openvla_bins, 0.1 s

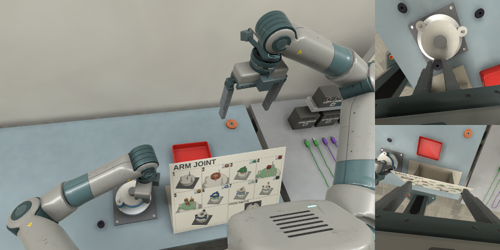R 165 -46 809, -9 59 80, 95 -18 24, 128. L -145 250 997, -9 59 80, 7 -80 59, 23. Base. Camera 1079, 9 -59 -80

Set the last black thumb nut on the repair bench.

128 128 128 128 128 128 255 129 123 121 128 127 127 0 128 128 128
